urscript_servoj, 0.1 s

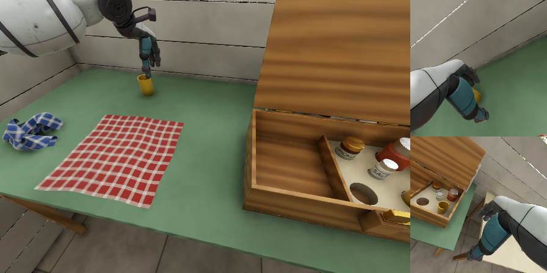R joints 135 116 -67 124 97 -83 12, 418 -595 279, 0 0 -100, 100 -4 0, 100, tips 21 -2 154, 30 118 154, 6 118 154. L joints 133 67 -88 104 67 -75 53, 800 410 166, -2 -1 -100, -97 -24 2, 84, tips 21 -5 153, 30 -110 155, 5 -110 155. Torso joints 291. Base. Camera 252 24 441, 66 21 -72, 30 -95 0
servoj([2.3629, 2.0180, -1.1639, 2.1711, 1.6979, -1.4419, 0.2141]) # right
rq_move(41) # right
set_thumb([0.021, -0.002, 0.154]) # right
set_index([0.030, 0.118, 0.154]) # right
set_middle([0.006, 0.118, 0.154]) # right
servoj([2.3142, 1.1690, -1.5274, 1.8065, 1.1632, -1.3121, 0.9229]) # left
rq_move(75) # left
set_thumb([0.021, -0.005, 0.153]) # left
set_index([0.030, -0.110, 0.155]) # left
set_middle([0.005, -0.110, 0.155]) # left
set_torso([0.291])
set_base([0.000, 0.000, 0.0000])

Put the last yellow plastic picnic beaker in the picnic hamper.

servoj([2.3617, 2.0187, -1.1677, 2.1721, 1.6961, -1.4388, 0.2141]) # right
rq_move(40) # right
set_thumb([0.021, -0.003, 0.154]) # right
servoj([2.2986, 1.1605, -1.5226, 1.6876, 1.1635, -1.2726, 0.8537]) # left
rq_move(74) # left
set_thumb([0.021, -0.006, 0.153]) # left
set_torso([0.293])
set_base([0.000, 0.000, -0.0001])
